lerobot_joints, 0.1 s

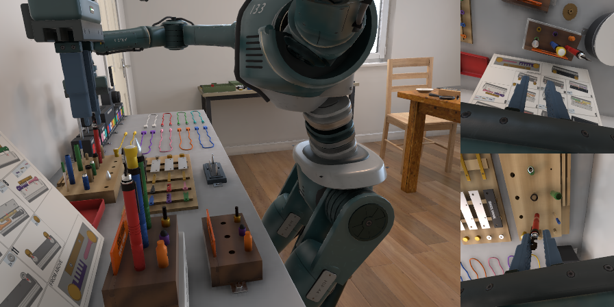R joints 95 33 -98 73 -85 87 -64, 563 -208 163, 0 -1 -100, 97 23 -1, 20. L joints 128 74 -109 111 -74 102 -137, 381 356 291, 1 -1 -100, -9 100 -1, 27. Torso joints 392. Base. Camera 232 785 354, -6 -95 -30, -100 7 -5
{"right_j1.pos": 95.0, "right_j2.pos": 33.0, "right_j3.pos": -97.9, "right_j4.pos": 73.0, "right_j5.pos": -84.8, "right_j6.pos": 86.9, "right_j7.pos": -63.7, "right_grip.pos": 18, "left_j1.pos": 127.9, "left_j2.pos": 73.8, "left_j3.pos": -108.6, "left_j4.pos": 111.4, "left_j5.pos": -73.7, "left_j6.pos": 102.0, "left_j7.pos": -137.2, "left_grip.pos": 25, "t1.pos": 392.3, "forward.pos": 0.0, "left.pos": 0.0, "turn_left.pos": 0.0}

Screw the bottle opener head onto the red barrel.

{"right_j1.pos": 95.0, "right_j2.pos": 32.9, "right_j3.pos": -97.9, "right_j4.pos": 72.6, "right_j5.pos": -84.4, "right_j6.pos": 87.0, "right_j7.pos": -94.0, "right_grip.pos": 18, "left_j1.pos": 127.9, "left_j2.pos": 73.7, "left_j3.pos": -108.6, "left_j4.pos": 111.4, "left_j5.pos": -73.7, "left_j6.pos": 102.0, "left_j7.pos": -137.2, "left_grip.pos": 25, "t1.pos": 392.2, "forward.pos": -0.1, "left.pos": 0.1, "turn_left.pos": 0.0}
